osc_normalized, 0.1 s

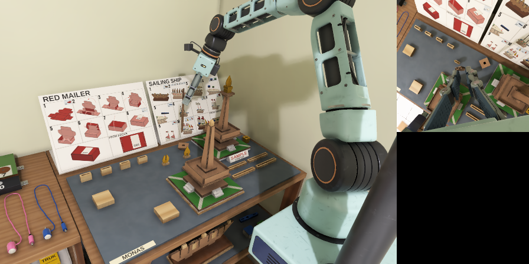R 633 -24 295, 26 25 -93, 69 -72 0, 15. Base. Camera -141 525 674, 69 -55 -48, -59 -81 8

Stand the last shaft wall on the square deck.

[-0.064, -0.150, -0.002, -0.002, 0.003, 0.129, 0.84, 0.000, 0.000, 0.000]
